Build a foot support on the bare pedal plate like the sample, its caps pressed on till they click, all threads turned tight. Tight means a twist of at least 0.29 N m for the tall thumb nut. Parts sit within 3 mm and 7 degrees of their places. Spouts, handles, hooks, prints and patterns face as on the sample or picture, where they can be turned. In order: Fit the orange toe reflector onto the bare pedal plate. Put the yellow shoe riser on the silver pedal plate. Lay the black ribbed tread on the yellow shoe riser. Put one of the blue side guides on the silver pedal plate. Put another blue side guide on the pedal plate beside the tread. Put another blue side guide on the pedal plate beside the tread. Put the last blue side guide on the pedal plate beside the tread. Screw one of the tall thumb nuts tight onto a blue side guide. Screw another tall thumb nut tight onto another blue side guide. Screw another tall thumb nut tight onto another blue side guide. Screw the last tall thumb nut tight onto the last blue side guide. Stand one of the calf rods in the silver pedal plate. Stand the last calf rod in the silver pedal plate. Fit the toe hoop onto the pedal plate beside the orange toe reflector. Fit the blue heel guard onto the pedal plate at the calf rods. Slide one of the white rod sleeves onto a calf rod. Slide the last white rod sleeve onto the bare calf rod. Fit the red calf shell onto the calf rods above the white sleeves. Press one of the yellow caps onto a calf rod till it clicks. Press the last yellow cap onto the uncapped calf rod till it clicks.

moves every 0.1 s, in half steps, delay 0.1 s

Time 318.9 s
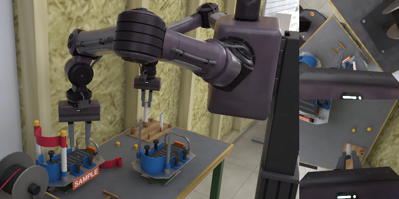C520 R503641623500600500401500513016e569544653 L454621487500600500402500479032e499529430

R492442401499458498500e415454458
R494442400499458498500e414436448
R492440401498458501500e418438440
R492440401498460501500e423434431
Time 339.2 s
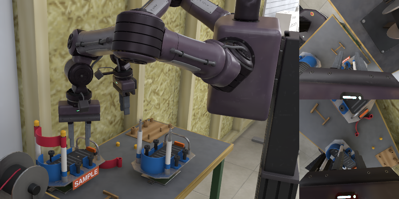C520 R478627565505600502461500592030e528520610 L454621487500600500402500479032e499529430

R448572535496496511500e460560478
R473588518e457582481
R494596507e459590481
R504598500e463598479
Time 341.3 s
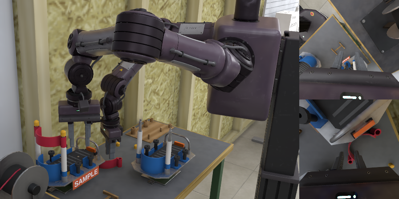C520 R469675570500600500459500591030e518557608 L454621487500600500402500479032e499529430

R505524502e494540472
R505536502498500501500e495554474
R506544504
R506538504
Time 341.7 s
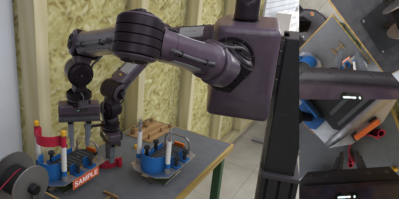C520 R469681570500600500459500591030e519562608 L454621487500600500402500479032e499529430

R505524502
hold
R505504502
R506502504500500500470
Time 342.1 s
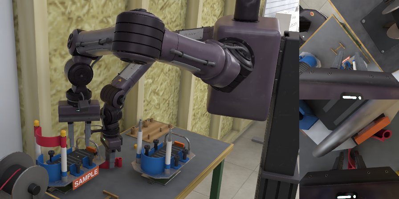C520 R469685570500600500459500591030e519566606 L454621487500600501402500479032e499529430

hold
hold
R505500502
hold
hold
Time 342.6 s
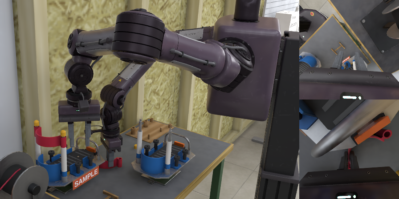C520 R469685570500600499459501591004e519567606 L454621487500600500402500479032e499529430

hold
hold
R508492509
R513482514
R513468516
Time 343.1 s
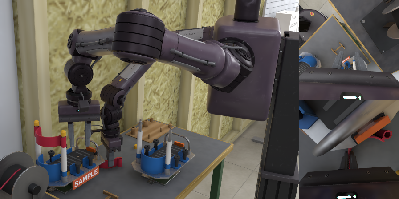C520 R470685570500600500459501591003e519566607 L454621487500600501402500479032e499529430

R513452516
R509424511
R505400507
R505384502
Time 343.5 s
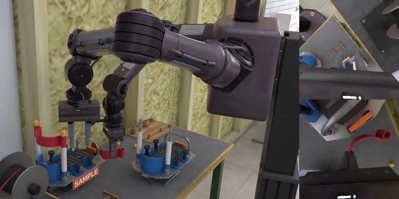C520 R471673573500600499459501591003e521558613 L454621487500600500402500479032e499529430

R505378502
R505376502
R507378501
R512382497502502499500
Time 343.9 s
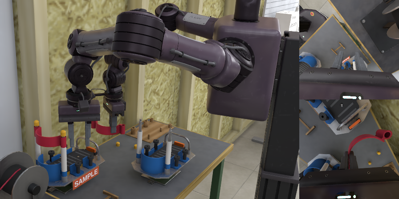C520 R471647573500600499459500591003e525542619 L454621487500600501402500479032e499529430

R519392489500504500500e501448478
R541418469499508498500e499460477
R565446448499512498500e496462471
R584476431500514500500e489472464
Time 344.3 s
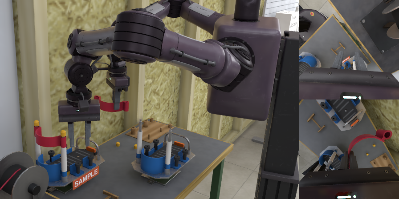C520 R475623569500600500462500593003e530529621 L454621487500600500402500479032e499529430

R593496423500516500500e479492461
R597508421499518498500
R595510422499518498500
R590508425500516500500e462510442
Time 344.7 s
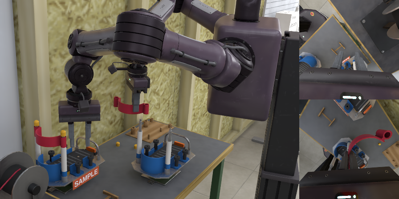C520 R495620553500600500474500596003e529526618 L455621486500600501402500479032e499529430

R580508433500514500500e469490433
R560506452499512498500e479486441
R538504473499508498500
R519502489
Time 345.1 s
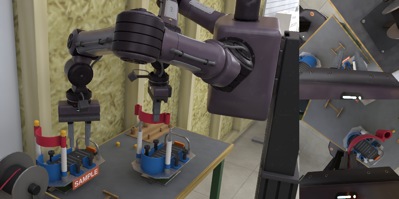C520 R511622539500600500484500599003e525524609 L454621486500600500402500479032e499529430

hold
hold
hold
R504508498501498502500
